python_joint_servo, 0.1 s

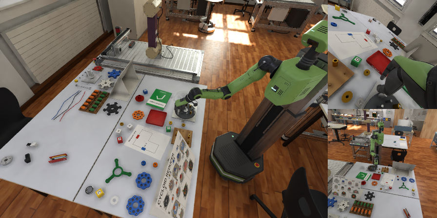R joints 25 17 85 -77 26, 611 -321 828, 0 0 -100, 88 -48 0, 7, tips 15 31 124, 16 63 125, 6 44 70, -10 40 64. Torso joints 686. Base. Camera 1090 398 1789, -29 -61 -74, -92 40 3
arm.servo_j([0.445, 0.295, 1.483, -1.345, 0.450])
arm.gripper.move(0.007)
arm.move_thumb(0.015, 0.031, 0.124)
arm.move_index(0.016, 0.063, 0.125)
arm.move_middle(0.006, 0.044, 0.070)
arm.move_ring(-0.010, 0.040, 0.064)
torso.move(0.686)
base.move(0.000, 0.000, 0.000)

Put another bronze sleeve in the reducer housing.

arm.servo_j([0.517, 0.198, 1.377, -1.274, 0.292])
arm.gripper.move(0.008)
arm.move_middle(0.006, 0.044, 0.072)
arm.move_ring(-0.010, 0.040, 0.066)
